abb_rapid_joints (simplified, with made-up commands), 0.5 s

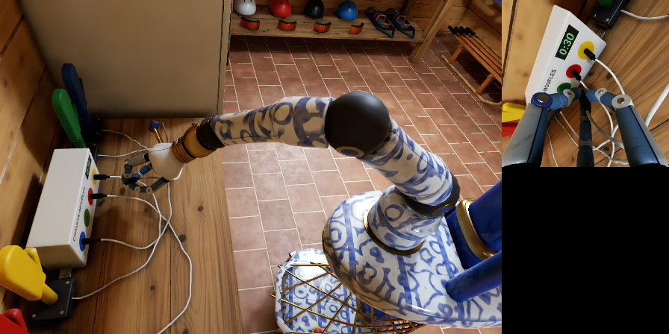R joints -20 47 -38 99 -64 -39 -113, 732 -9 952, 76 22 -61, -59 -18 -79, 8, tips 0 -16 146, 8 5 144, -9 6 145. Torso joints 530. Base. Camera 486 431 1608, -5 -63 -77, -99 -8 13
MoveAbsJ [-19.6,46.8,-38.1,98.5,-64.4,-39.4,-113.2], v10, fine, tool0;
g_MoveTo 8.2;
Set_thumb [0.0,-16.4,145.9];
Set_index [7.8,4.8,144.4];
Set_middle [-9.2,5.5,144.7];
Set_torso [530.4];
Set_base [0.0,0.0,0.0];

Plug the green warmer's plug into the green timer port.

MoveAbsJ [-28.5,59.6,-36.9,96.9,-23.1,-46.2,-135.8], v200, fine, tool0;
g_MoveTo 10.1;
Set_thumb [0.0,4.9,133.6];
Set_index [-15.4,-9.1,126.3];
Set_middle [15.0,-8.4,126.7];
Set_base [0.1,0.0,0.0];
